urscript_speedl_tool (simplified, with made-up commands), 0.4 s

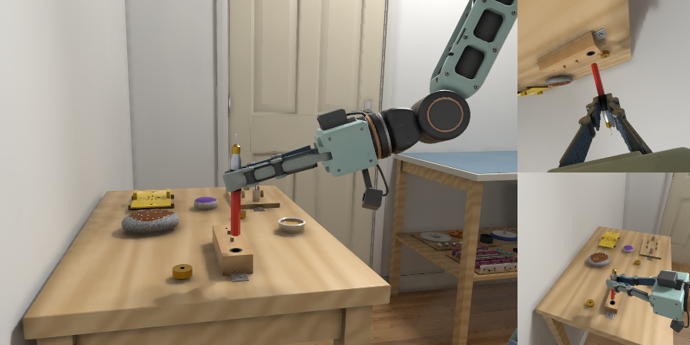R -26 113 581, -95 31 4, -5 -1 -100, 14. Base. Camera 1091, 0 18 98, 100 -1 0

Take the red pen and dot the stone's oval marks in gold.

speedl(in_tool([-0.023, -0.109, -0.036, 0.13, -0.08, 1.75]), a=5)
rq_move(255)
set_base([0.000, 0.000, 0.000])
